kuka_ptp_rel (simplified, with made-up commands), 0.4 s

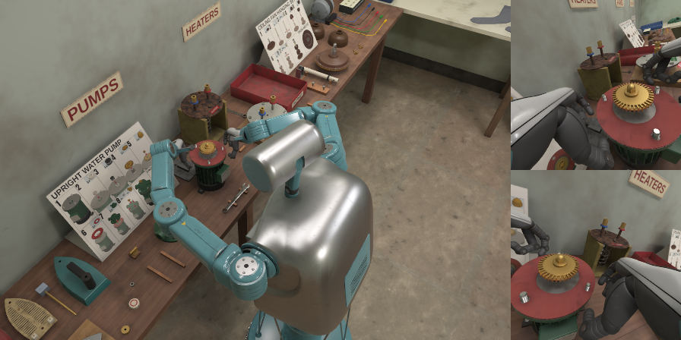R joints 74 64 -63 133 40 -88 111, 521 -256 156, 27 31 -91, 77 -64 0, 33, tips 15 14 109, 15 80 109, 6 43 75. L joints 97 -4 -83 46 98 -51 12, 617 -144 155, -26 -31 -91, -77 64 0, 34, tips 16 -13 109, 15 -79 110, 6 -44 74. Torso joints 210. Base. Camera -205 685 1347, 36 -57 -74, -85 -53 0

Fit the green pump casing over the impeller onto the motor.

R: PTP_REL {A1 0.95, A2 3.42, A3 2.17, A4 2.02, A5 3.59, A6 0.05, A7 -1.13}
R: GRIP(32.6)
L: PTP_REL {A1 1.30, A2 0.28, A3 1.86, A4 -2.31, A5 1.26, A6 -2.53, A7 -2.60}
L: GRIP(32.2)
L: SET_thumb({thumb_x -1.0, thumb_y -0.8, thumb_z -0.2})
